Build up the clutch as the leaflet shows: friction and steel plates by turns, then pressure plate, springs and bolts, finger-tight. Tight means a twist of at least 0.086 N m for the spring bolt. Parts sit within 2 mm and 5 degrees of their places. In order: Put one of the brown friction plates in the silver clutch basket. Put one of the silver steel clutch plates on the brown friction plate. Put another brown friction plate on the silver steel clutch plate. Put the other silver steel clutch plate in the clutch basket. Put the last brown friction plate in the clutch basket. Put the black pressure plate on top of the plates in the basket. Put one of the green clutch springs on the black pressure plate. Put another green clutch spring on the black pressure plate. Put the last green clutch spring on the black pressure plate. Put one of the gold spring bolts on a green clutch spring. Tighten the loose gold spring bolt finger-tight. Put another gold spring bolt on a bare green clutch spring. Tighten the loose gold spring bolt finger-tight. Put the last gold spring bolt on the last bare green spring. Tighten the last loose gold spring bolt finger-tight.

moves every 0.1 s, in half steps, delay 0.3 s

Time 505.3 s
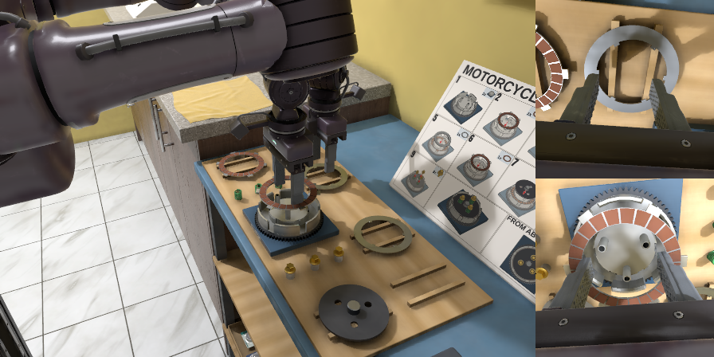C534 R506625422500600500459500591064e507529354 L527636464500600500542500409051e457535466

R498524499 L496516499
R498518499 L494514498
R498514499 L494510498
R498510499 L496506499
R496506499 L496504499
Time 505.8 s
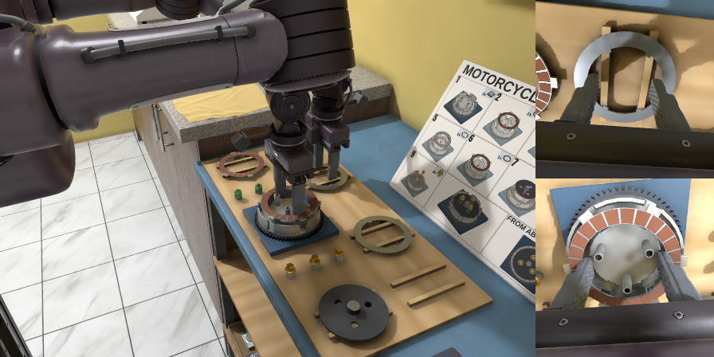C534 R507632422500600500459500591064e507532355 L528640463500600500542500409051e458538463

R496504499 L496502499
hold
hold
hold
hold
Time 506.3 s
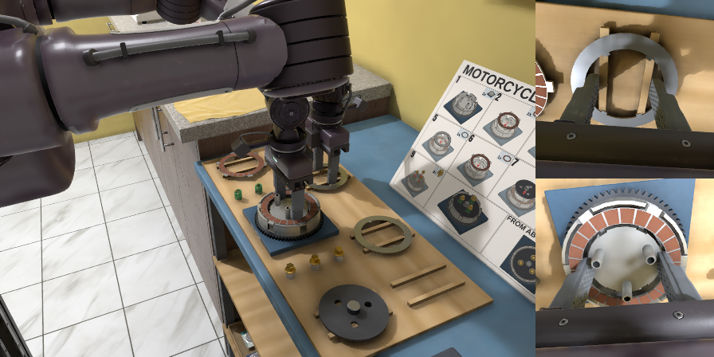C534 R506634422500600500459500591064e507534355 L528642463500600500542500409051e458540462

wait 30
R498498499502500501492 L494500498500500500512
L496502499
hold
hold
hold
hold
hold
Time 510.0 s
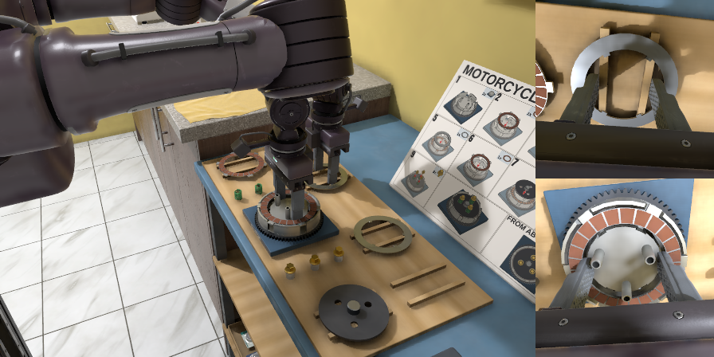C534 R506634423500600500459499591064e507534355 L528642463500600500542500409053e459540461

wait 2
R499496497
R499488497
R500476500
R504466499
R510462495
R531468490
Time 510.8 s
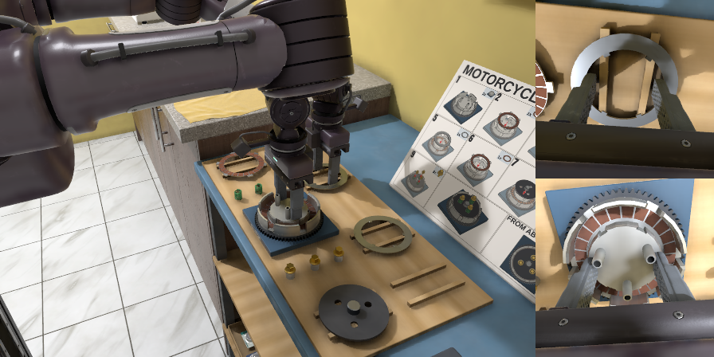C534 R506634422500600500459500591056e507534355 L528642463500600500542500409056e459540461

R552476485
R571488481
R584496479 L494498498
R589504477 L494480498
R587512478 L494456498
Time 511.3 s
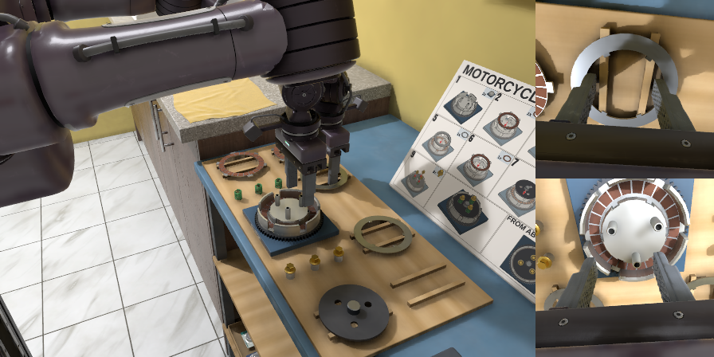C534 R514625421500600500459499591056e508529352 L528642463500600500542500409056e459540461

R580524478 L492434493
R573534480 L485428482
R562538482 L477442464
R549534488 L465462443e489482517
R536524489e487522536 L457482425e493494514
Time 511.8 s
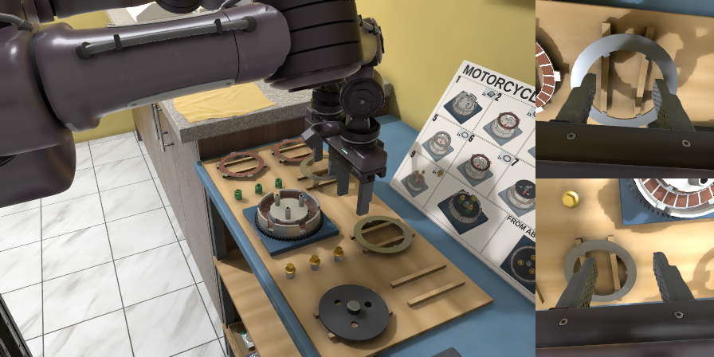C534 R538628415499600500459499591056e508531352 L528634462500600500541500409056e457534465

R522514493 L450494414e499498504
R508506496 L446500406
L448500407
L455498418500502500500
R497498497 L461498431
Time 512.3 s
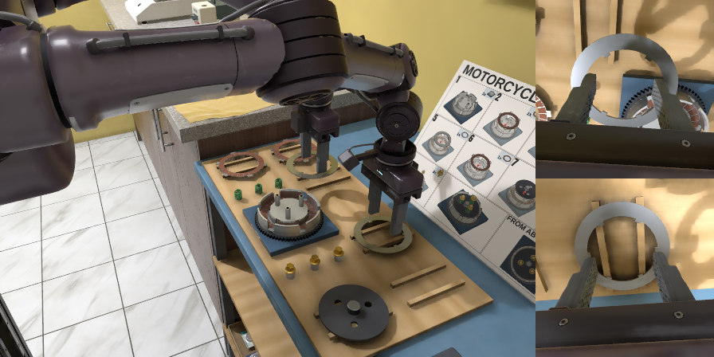C534 R551636412499600500459499591056e506537359 L519625446500600500542500409056e454527471

L471498449
L481498465
L489500483
hold
hold
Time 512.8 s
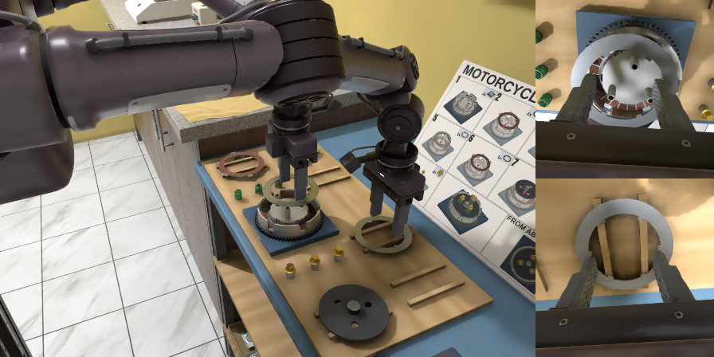C534 R551637412500600501459499591056e505537359 L508625426500600500541500409056e455528469

hold
hold
R494496498 L498496499
R492496497
hold
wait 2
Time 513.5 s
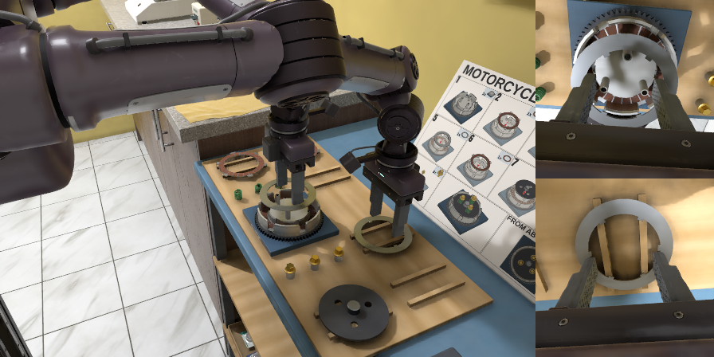C534 R551637412499600501459499591056e506537359 L507625423500600500541500409056e455528468

hold
hold
hold
hold
hold
hold
hold
hold
hold
R496498499
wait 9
L500506500
L500516500500498500500
L500522500
L499524502
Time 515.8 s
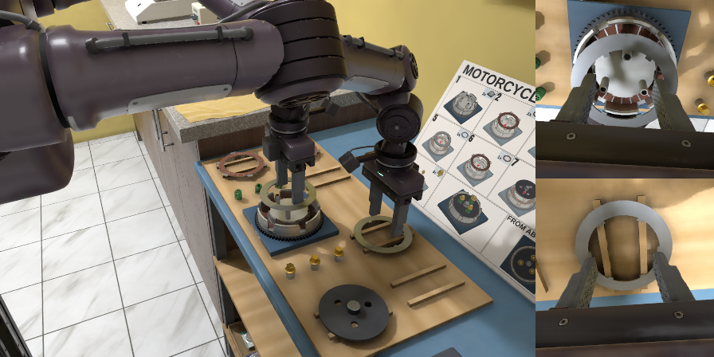C534 R551637412500600501459499591056e506537359 L507625423500600500541500409056e455528468

L497522501
L496518501
L496514499
L498510499
L498506499
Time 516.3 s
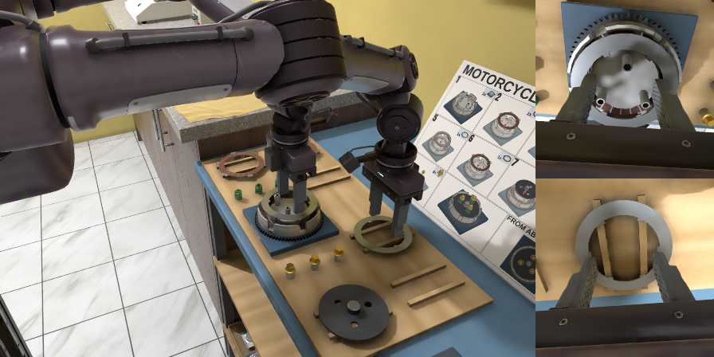C534 R551637412500600501459499591056e506537359 L508631423500600500542500409056e456532467

L498504499
hold
hold
hold
hold
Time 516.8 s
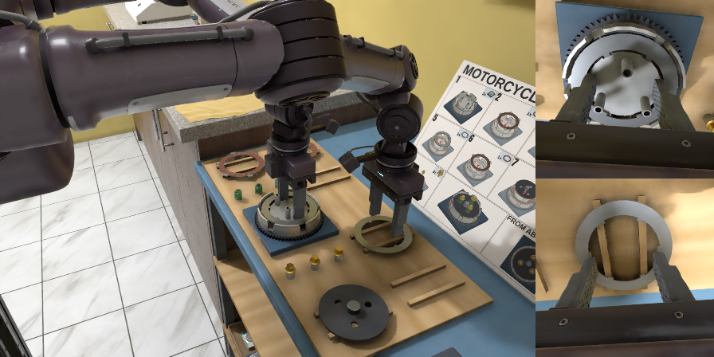C534 R551636412500600501459499591056e506537359 L508634423500600500542500409056e456534467

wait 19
L496498501500500500495
hold
L498498499500500500495
hold
hold
L497490501
L497480501
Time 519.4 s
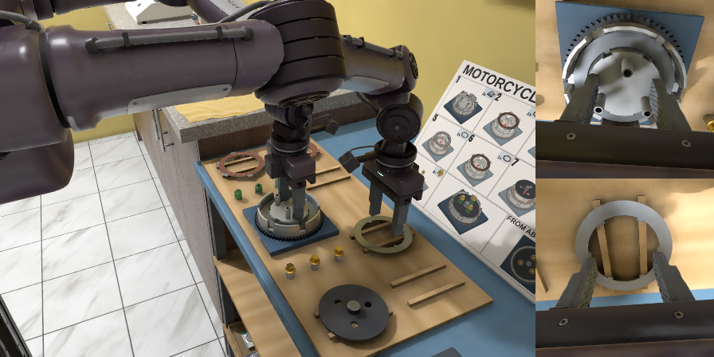C534 R551636412500600501459499591056e506537359 L508634423500600500542500409051e456534467

L495468502
L493460508
L484464528e485474524
L472474549
L462486569
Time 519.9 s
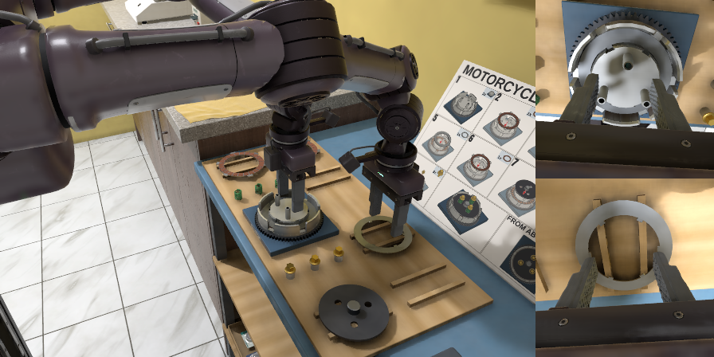C534 R551637412499600501459499591056e506537359 L507630423500600500541500409051e456531468

L457494584
L453498589
L453498589
L454502587
L452506585e444492544
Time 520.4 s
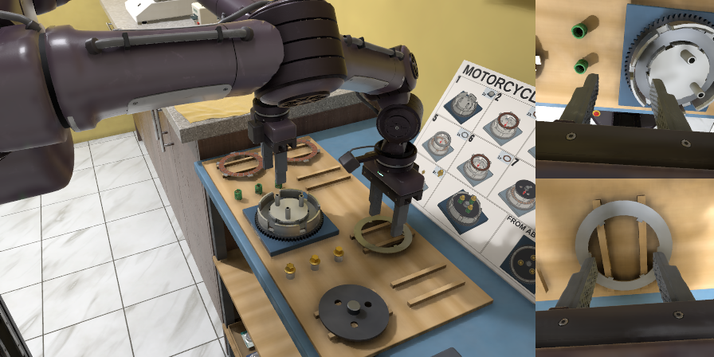C534 R551637412499600501459499591056e506537359 L499624441500600500542500409051e446526481

L454518581500502500500
L459530579
L462540571
L468540559
L476532542
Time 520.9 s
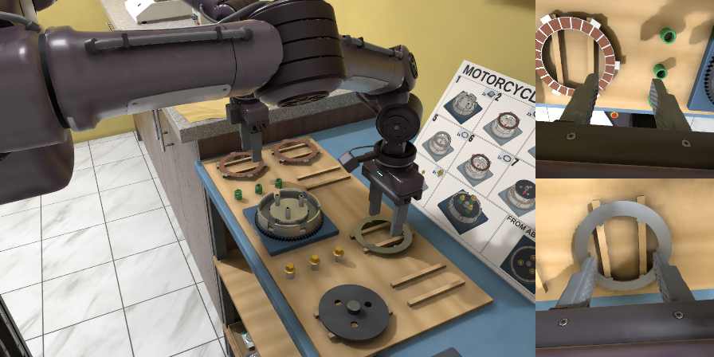C534 R551636412500600500459499591056e506537359 L486628465500600500541500409051e429525496

L484520526
L492510512
hold
hold
hold
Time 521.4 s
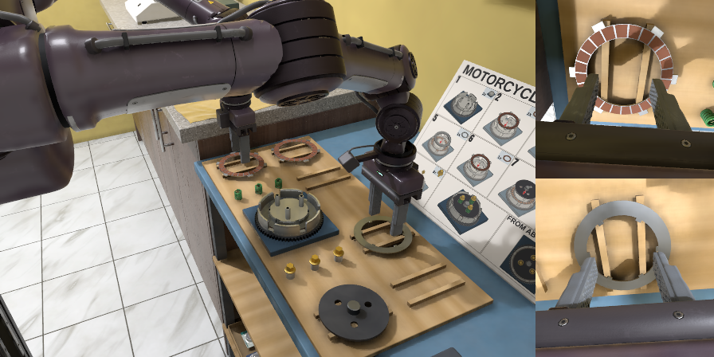C534 R551636412500600500459499591056e506537359 L480636477500600500541500409051e420529501

hold
hold
L499496496
hold
L499498496
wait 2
L499508497500500500505
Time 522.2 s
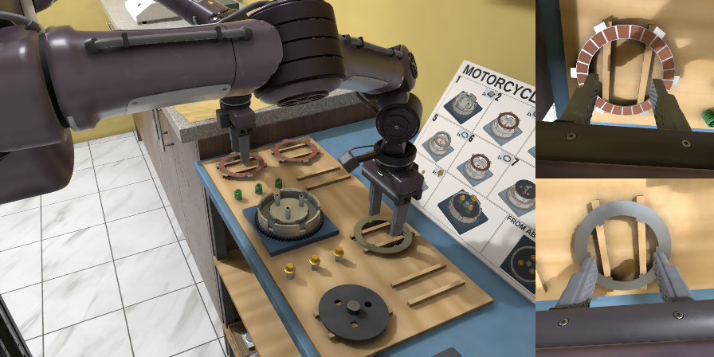C534 R551636412500600500459499591056e506537359 L479636478500600500541500409051e420529501

L499516497
L499518497
L499516497
L499512497
L499508497
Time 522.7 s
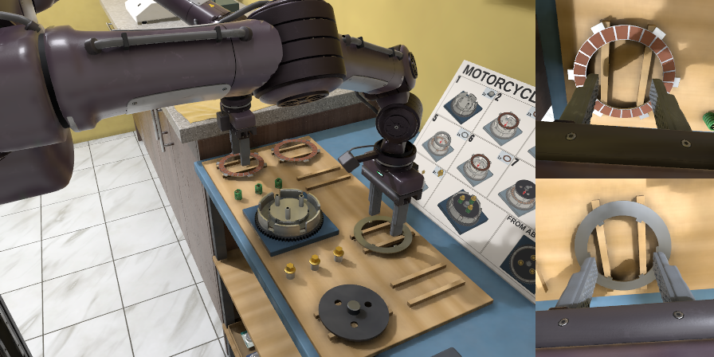C534 R551636412500600500459499591056e506537359 L480638478500600500541500409051e420530501

L498506499
L498504499
hold
hold
hold
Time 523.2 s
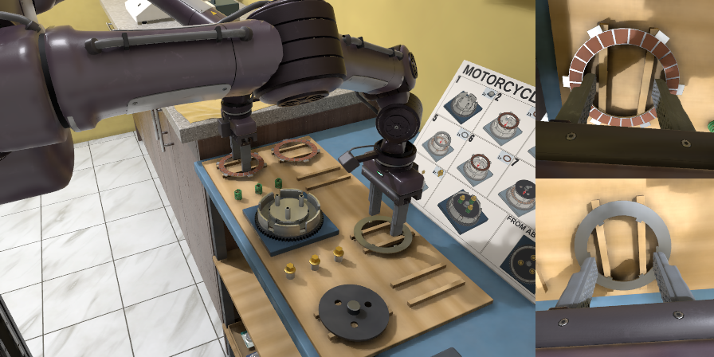C534 R551636412500600500459499591056e506537359 L480642478500600500541500409056e421532501

L499498497500498500515
L499500497
hold
hold
hold
hold
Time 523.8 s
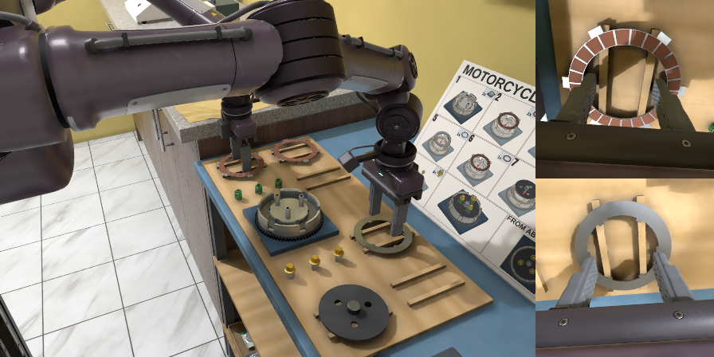C534 R551636412500600500459499591056e506537359 L480643478500600500542500409056e421532501

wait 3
L499494497
L499476497
L499456497
L500440494e499466497
L503432486e499466497
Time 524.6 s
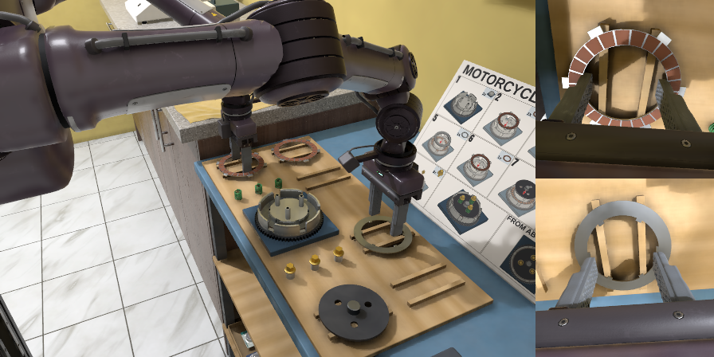C534 R551636412500600500459499591056e506537359 L480642478500600500541500409064e421532501

L511442468e517478489
L519460452
L531478432
L538492418
L541498410
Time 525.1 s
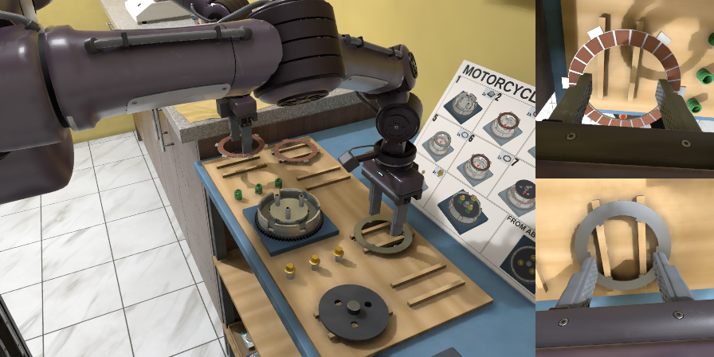C534 R551636412500600500459499591056e506537359 L481628474500600500542499409064e420525501

L541498410
L541498410
L541498410e567504437
L540498412
L539498414
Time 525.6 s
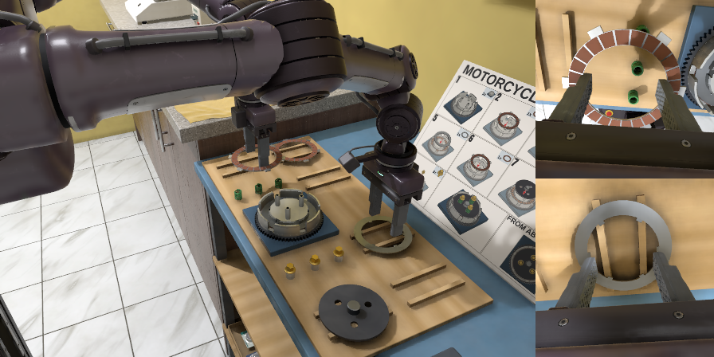C534 R551637412499600500459499591056e506537359 L490625455500600500542500409064e436525491

L534498423
L529498436
L521498454
L511498470
L504498484
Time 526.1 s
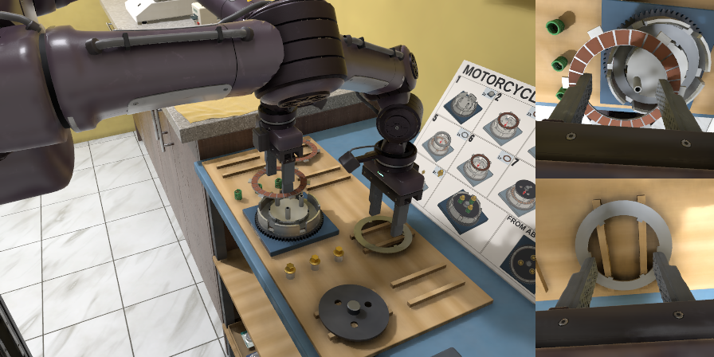C534 R551636412500600501459499591056e506537359 L502625431500600500541500409064e451527474

hold
hold
hold
hold
L497498501
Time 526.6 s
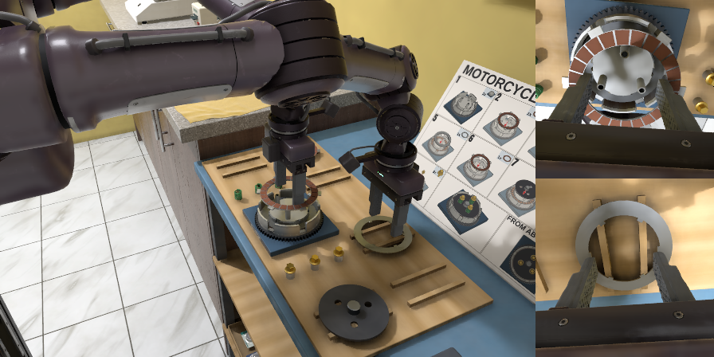C534 R551636412500600501459499591056e506537359 L507625422500600500542500409064e455528468

L497500503
hold
hold
hold
hold
hold
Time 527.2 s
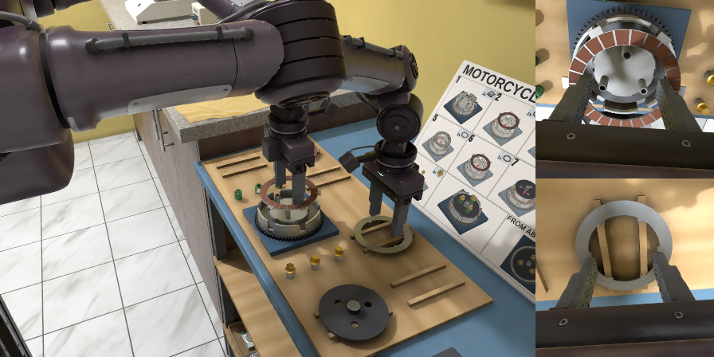C534 R551636412500600501459499591056e506537359 L507625423500600500542500409064e455528468

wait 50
R496502499498500499495 L496506501
R496508499 L496514501
R494510498 L497522501
R495510496 L498526499
R497510497 L498522499
R496508499 L498516499
R496506499 L497514501
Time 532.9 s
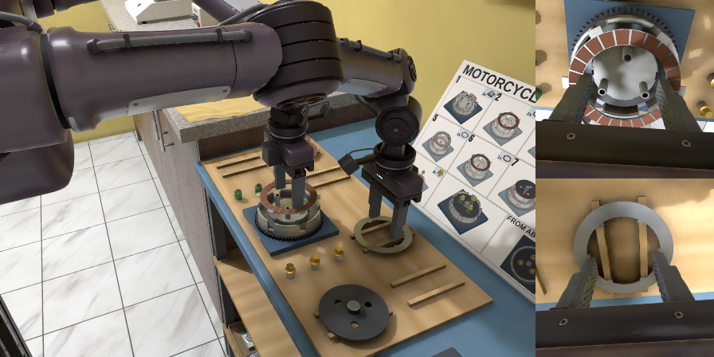C534 R551638412500600500459500591056e505538360 L507628423500600500542500409064e455530468

R496504499 L497510501
R496504499 L498506499
R496504499 L498504499
R495504496
R494502498
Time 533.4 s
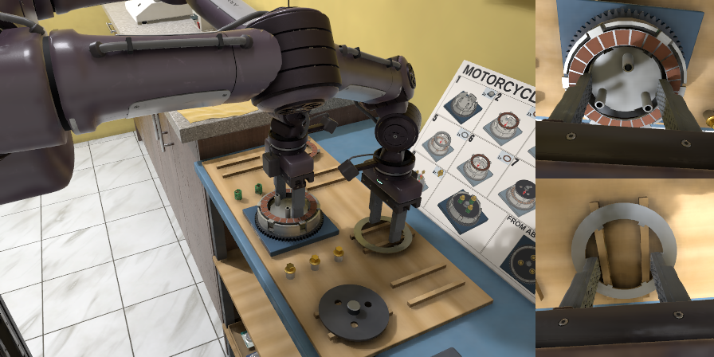C534 R551641412500600500459500591051e505540361 L507634423500600500541500409064e456533467

R496500499
hold
hold
hold
hold
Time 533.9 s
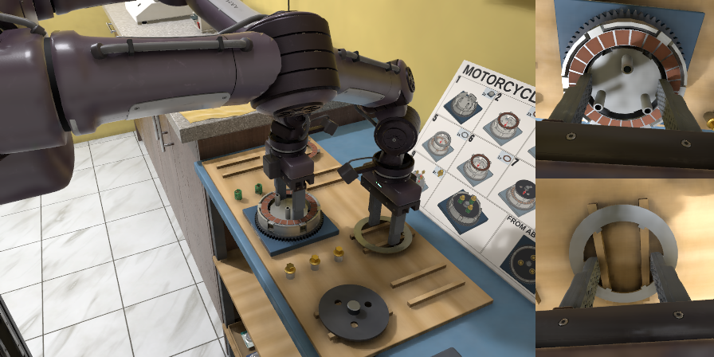C534 R551642412500600500459500591051e504541361 L507634423500600500541500409064e456533467

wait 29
R495500496501500498512 L496498501502500501492
hold
R497500497
L498500499
hold
hold
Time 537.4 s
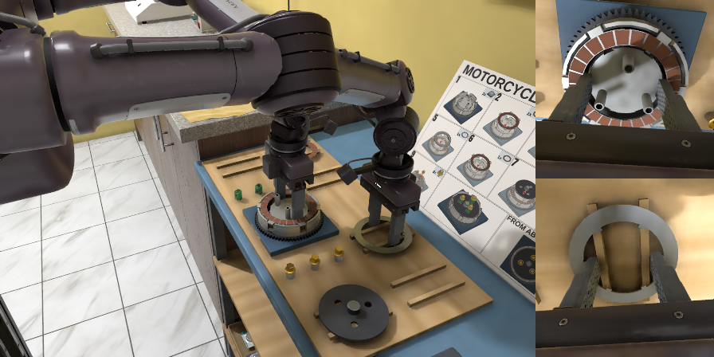C534 R551642412500600500459500591051e505541360 L506634423500600500542501409064e456533467

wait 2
L498498499
L498496499
L498486499
R497496497 L497476501
R497478497 L498466506
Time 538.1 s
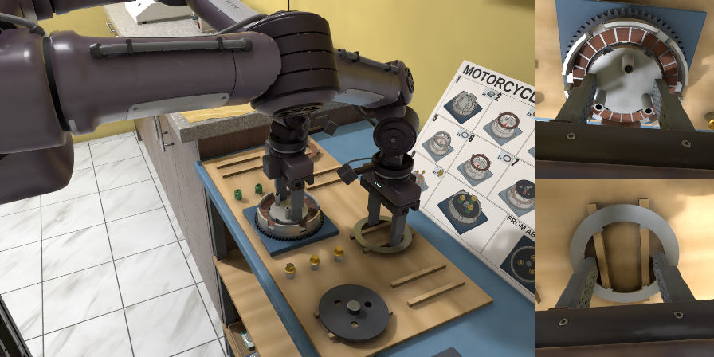C534 R551642412500600500459500591057e505541360 L507634423500600500541501409056e456533467

R494456498 L499460515
R487436500 L501466545
R477426505 L503476573e476478536
R458440510 L504488595e473484539
R435464515 L506496606e474494537
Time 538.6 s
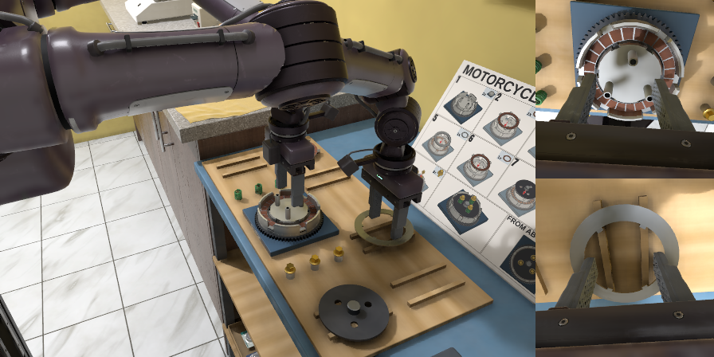C534 R551638412501600500459500591057e506538359 L507628424500600501542501409056e455530469

R415484518 L507500611e475496534
R401494522 L508498609
R396498524 L508498607
R400498524 L506504606
R409498523501500503500 L507516605
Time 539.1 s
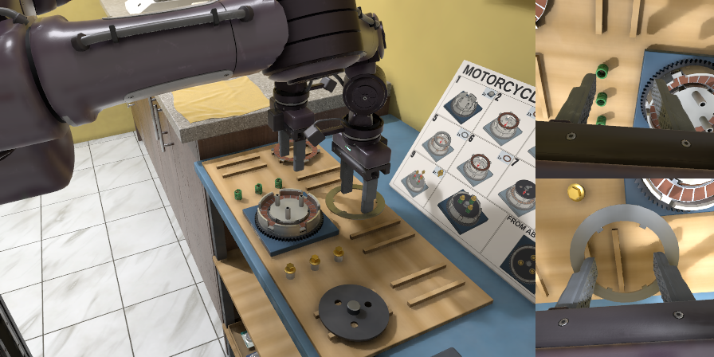C534 R535625416501600500459500591057e508528352 L509625453499600500541500409056e447525480

R421498518 L507530600
R441500511 L507540587
R462500505 L505542570501500498500
R480500501 L504534548
L500520530
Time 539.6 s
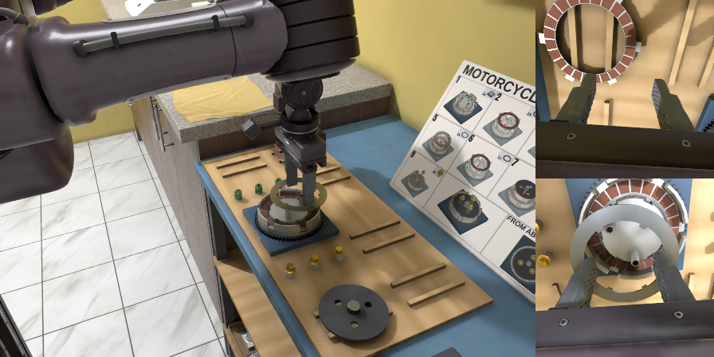C534 R510625422500600501459500591057e508529352 L512629482499600500542500409056e443528485

L500508513
hold
hold
hold
L496498499
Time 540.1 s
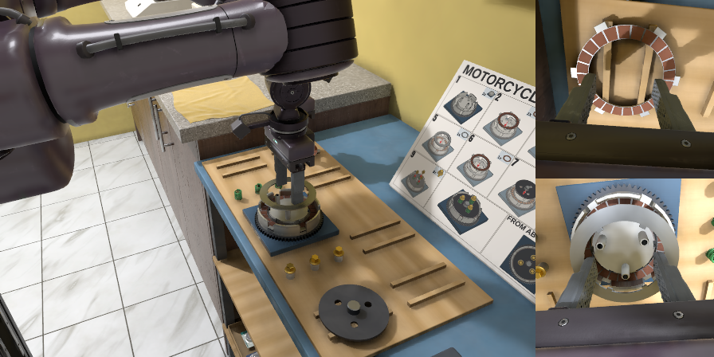C534 R507625423500600500459500591057e507529353 L513637493500600500541500409056e444534484

hold
R501498498
hold
hold
R499498497
hold
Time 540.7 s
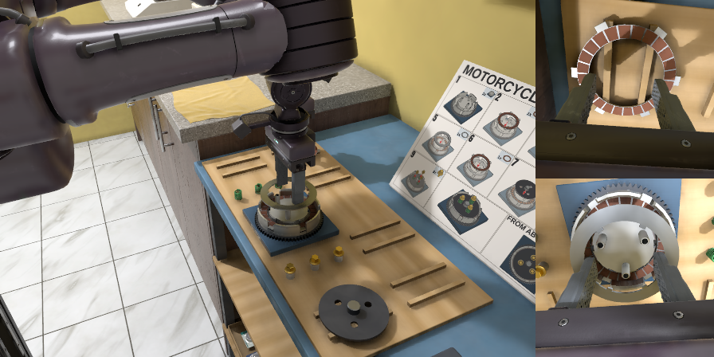C534 R507625423500600500459500591057e507529353 L512637493500600500541500409056e444534484

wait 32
R499506497 L499506497
R497514497 L499516496
R498522495 L498518495
R499526496 L497516497
R499524497 L496512499
R498518499 L497508497
R498512499 L497504497
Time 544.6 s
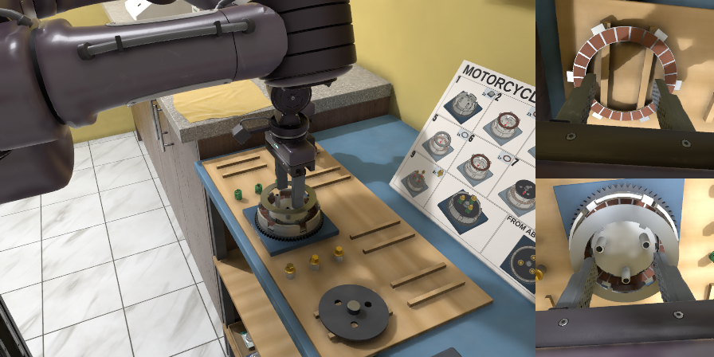C534 R507628423500600500459500591057e507531354 L513640493500600500541500409056e445536483

R499510497 L497502497
R499506497
R499504497
hold
hold
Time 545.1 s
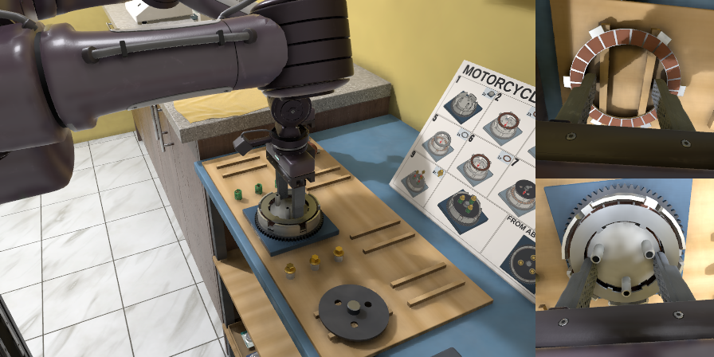C534 R507634423500600500459500591057e507534355 L513642493500600500541500409056e446537482

hold
hold
hold
L497498497
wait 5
L497496497
hold
L497498497
hold
hold
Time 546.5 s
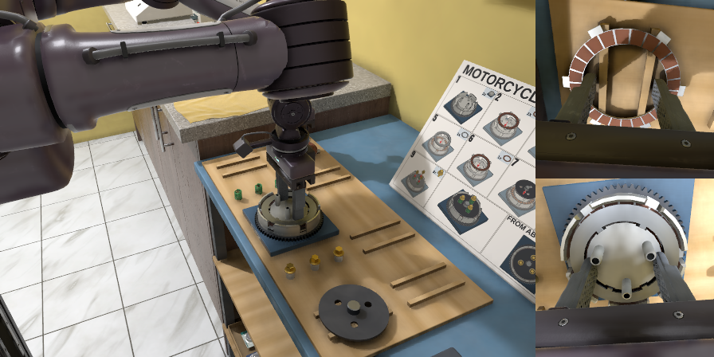C534 R507634423500600500459500591057e507535355 L513642492500600500541500409056e446537483

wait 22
R499498497500500500495 L497498497500500500515
L497500497
R499498497500500500495
hold
hold
hold
hold
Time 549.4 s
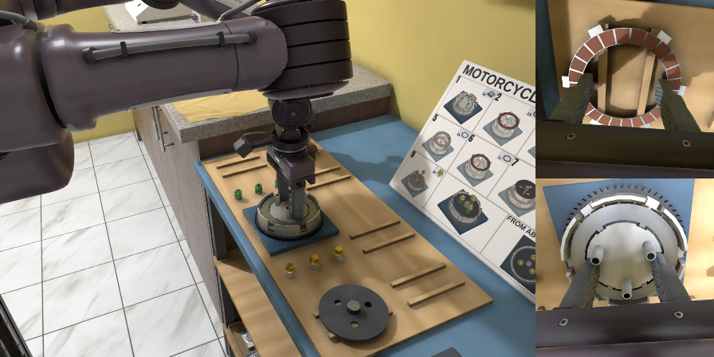C534 R507634423500600500459500591052e507535355 L513642492500600500541500409064e446538482

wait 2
L497494497
R499488497 L497476497
R497474497 L497454497
R499464491 L497436490
R502462484 L495426479
R514468462 L493440455
R522478438e510476448 L492464433
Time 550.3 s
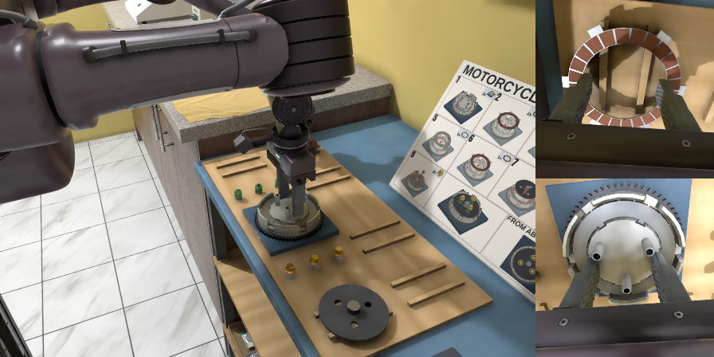C534 R507632423500600500459500591052e507533354 L513638492500600500541500409064e445534484

R531488420e512480432 L492482410
R536494411 L490492397
R536498407 L488498392
R534502406 L486502391
R534502410 L487498393
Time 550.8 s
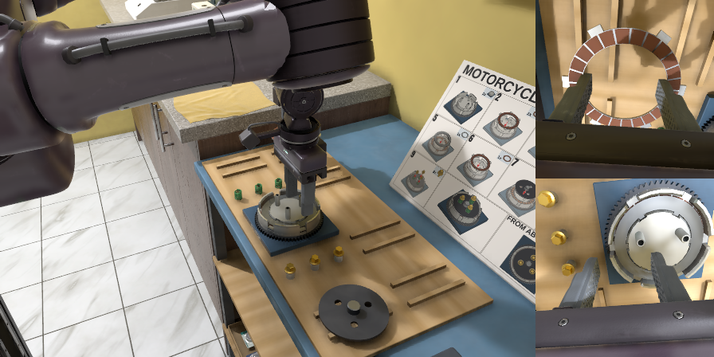C534 R512625411500600500459500591052e510527342 L511625478500600500541500409064e442527486

R534508410 L487498393
R534520412 L488500396
R532532418 L488500396
R527536431e491510461 L490498405
R523534442 L490498420e528502457
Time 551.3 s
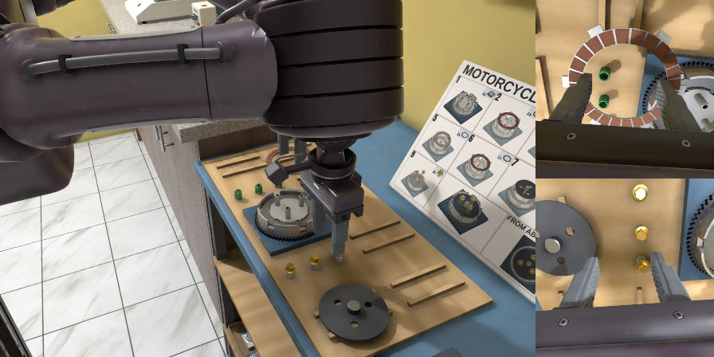C534 R522625388500600501459499591052e510527318 L509625451500600500541500409064e447528480

R516524461 L491498442
R506516477 L492500463
R502508488 L493500485
L497498497
hold
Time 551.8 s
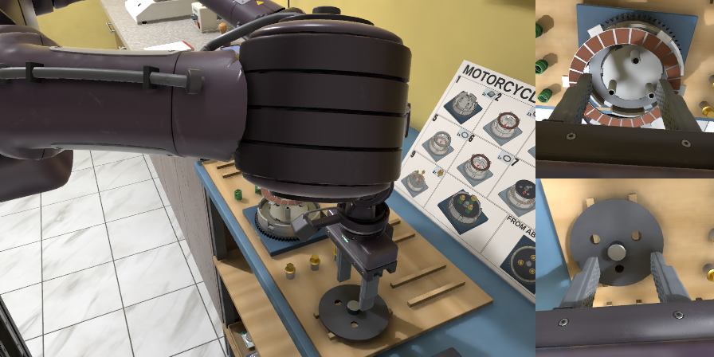C534 R530634368499600500459499591052e507529307 L507625425500600500541500409064e455529470

hold
hold
hold
R495498502 L497498503
R494496504
hold
